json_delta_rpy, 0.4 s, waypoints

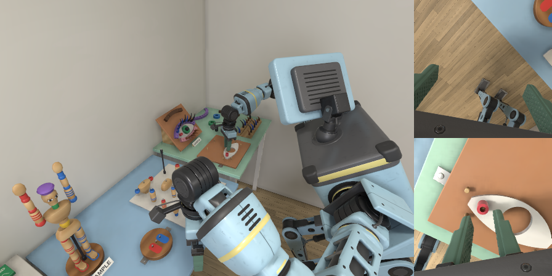R 542 -262 822, 1 0 -100, 54 -84 1, 27. L 500 427 998, 1 0 -100, 34 -94 0, 110. Base. Camera 393 722 1492, 22 -82 -53, -97 -26 -1

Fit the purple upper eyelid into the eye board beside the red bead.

{"right": {"position": {"x": 0.2, "y": 1.4, "z": 12.0}, "rotation": {"roll": 0.0, "pitch": 0.1, "yaw": 0.0}}, "left": {"position": {"x": 0.0, "y": 0.1, "z": -0.2}}}
